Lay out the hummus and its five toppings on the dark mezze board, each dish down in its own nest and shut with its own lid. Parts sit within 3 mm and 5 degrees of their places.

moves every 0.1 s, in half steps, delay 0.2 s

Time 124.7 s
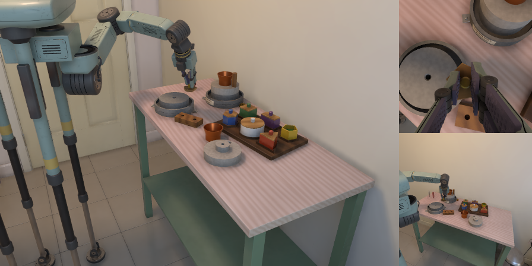C529 R496627591516590540592501461014e414573621

R593500437499522497500
R594498438499524497500
R597500436500524500500
R594500438500522500500
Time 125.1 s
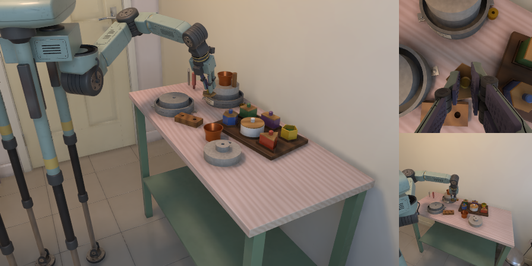C529 R515627577523590537584501446014e434573615

R593500437499522497500
R595500436499524497500
R595500436501524498500
R597502436501524498500
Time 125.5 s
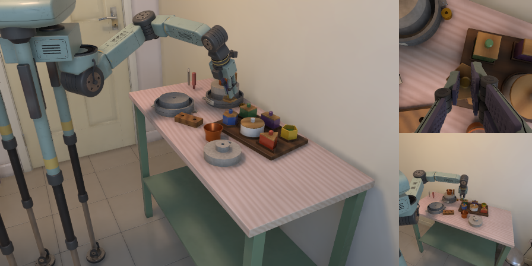C529 R535627564528590533575501433014e452574605

R595500436499522497500
R597500436499522497500
R597500436501524498500
R596506438501522498500
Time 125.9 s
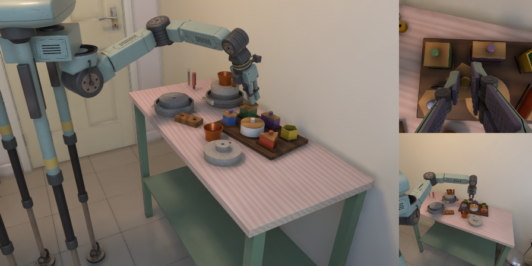C529 R555627550533590527563501422014e467577592

R594512439499520497500
R588522444499514497500
R574532453501510498500
R550534470
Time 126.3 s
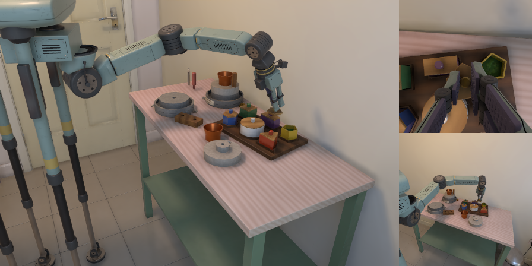C529 R575628536537590522550500413014e479581575

R527534487
R509520499
hold
hold
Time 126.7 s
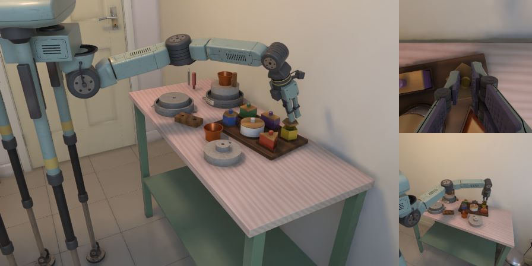C529 R586635528538590520546501411014e486587562

hold
R499508502
R499514502
R499518502
